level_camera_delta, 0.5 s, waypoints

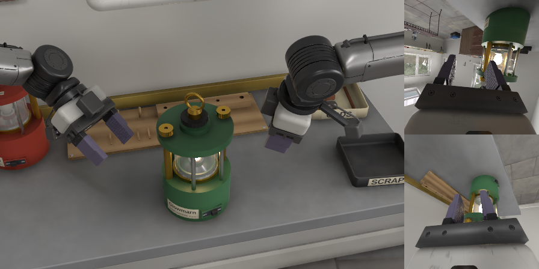R 130 604 703, -19 95 25, -25 20 -95, 35. L -163 635 710, 66 60 -45, 57 0 82, 60. Base. Camera 786, 0 65 76, 100 0 0

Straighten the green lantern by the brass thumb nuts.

R431444549488407469500 L500500500500500500500 B500500500
